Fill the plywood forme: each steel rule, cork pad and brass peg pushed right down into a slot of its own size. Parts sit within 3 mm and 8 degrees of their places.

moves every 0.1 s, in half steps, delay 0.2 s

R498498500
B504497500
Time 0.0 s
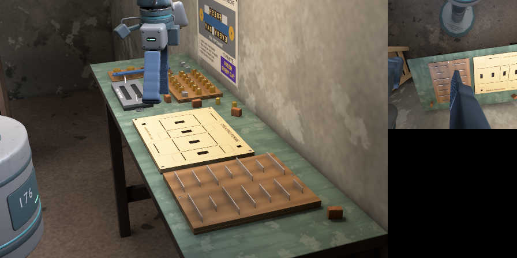C525 R477603512499600500512500599090e398486509

B515491500
B529482500
B540476500
B543473500
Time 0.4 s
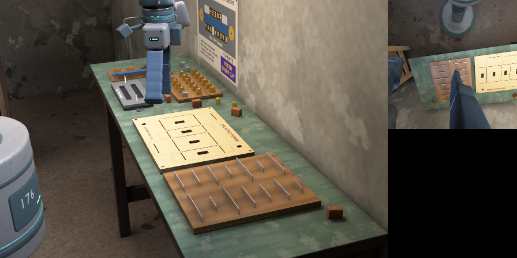C525 R482602508500600499512501599090e404486505

B539475500
B529482500
B515491500
hold
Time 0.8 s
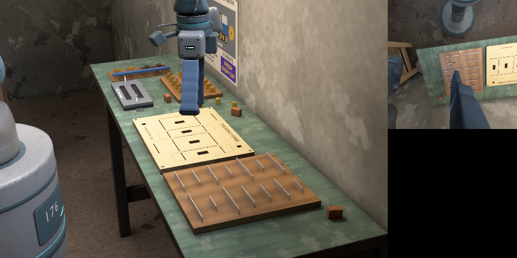C525 R497603496499600500512500599090e416486496

hold
hold
hold
hold
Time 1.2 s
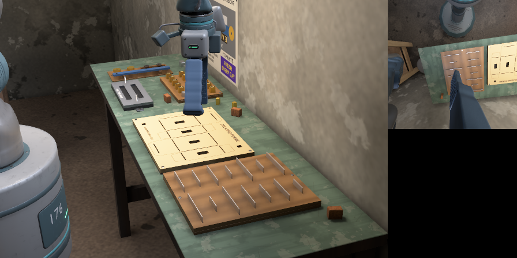C525 R497602496499600500512500599090e418486493

hold
hold
R498500502498498502500
R499504504495492505460
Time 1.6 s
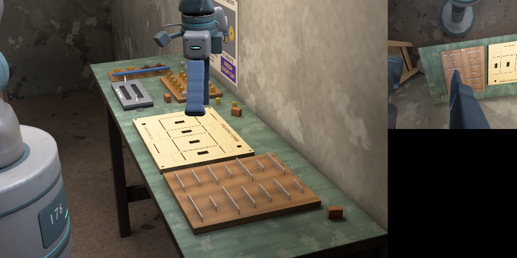C525 R498603495499600500512500599090e419486493

R502512511488480510460
R503518519481470517460
R507522526473460523460
R509526528468454527460
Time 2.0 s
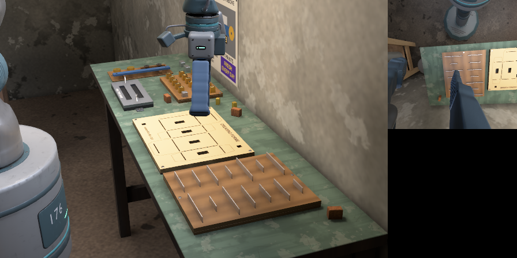C525 R499605497492599491498509600064e425488496

R508532530468450527467
R507536530468450527500
R507538528468452529500
R509540526468452529500
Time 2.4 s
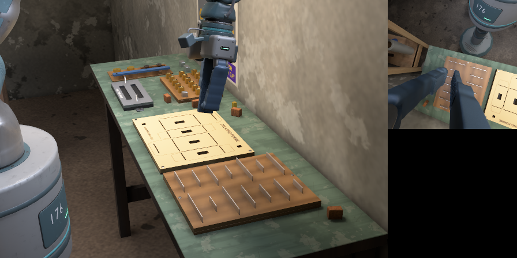C525 R501611503482593468466525591013e436494503

R511544527468452527500
R511546529468452527500
R513546529468450527500
R513546527468450527500
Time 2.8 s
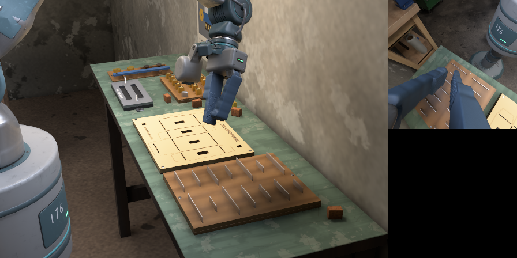C525 R504620509480578441432532565013e448506517

R513546527468452527500
R515546529468452527500
R516544532468450529500
R516542532468450529500
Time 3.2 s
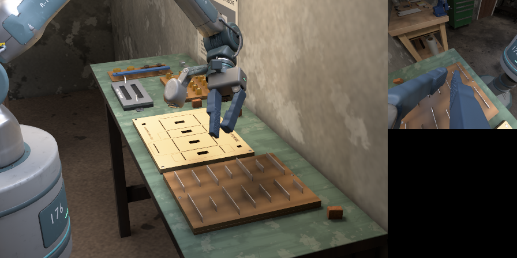C525 R507630515491559419408526529013e456520532

R514542531468452527500
R515540529471452525500
R515538527474458521500
R510534520479468516500
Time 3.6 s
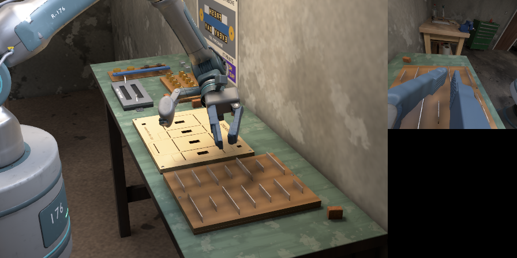C525 R511640522512539409401508491013e459535546

R506534511488480510500
R501532504495490505500
R500526500
R498520500
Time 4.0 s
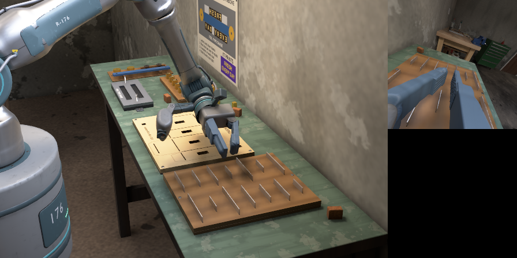C525 R514648526527529408405494470013e459548554

R498510498
hold
hold
hold
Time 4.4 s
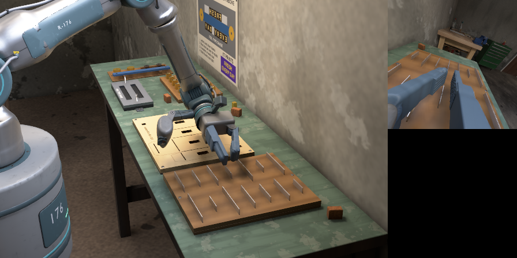C525 R514651526527529408405494470013e460550555

hold
hold
R496496497
R496494497
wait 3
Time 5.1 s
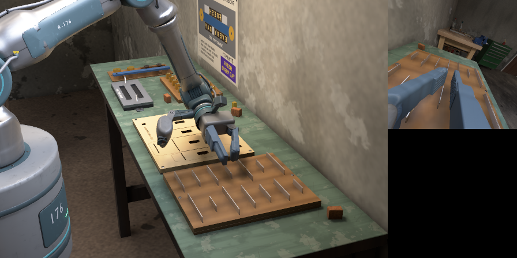C525 R514651526527529408405494470013e459550555

R502510498
R509522498500498500500
R509528498
R502526498
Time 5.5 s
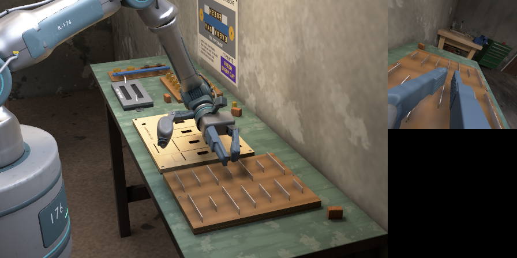C525 R515654526528529408405494469013e460552555

R498524500500500500500
R498520500
R498514500
R498506498
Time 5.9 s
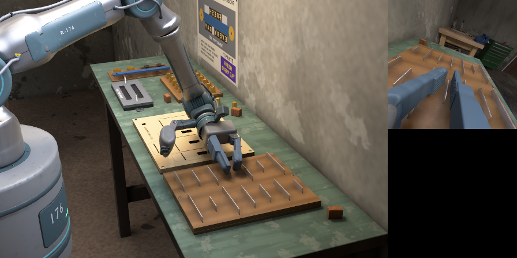C525 R515659526528529408405494469013e461556556

hold
R498498498
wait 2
R498498500
R498500500
hold
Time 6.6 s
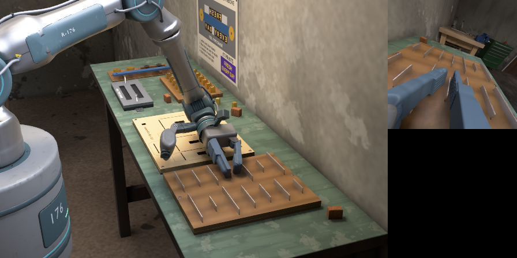C525 R515660526528529408405494469013e462558556

hold
hold
hold
R502498498
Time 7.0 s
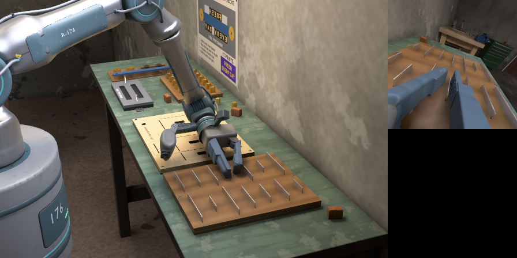C525 R515661526528529408405494469013e462559556

R506498499500500500487
hold
hold
hold
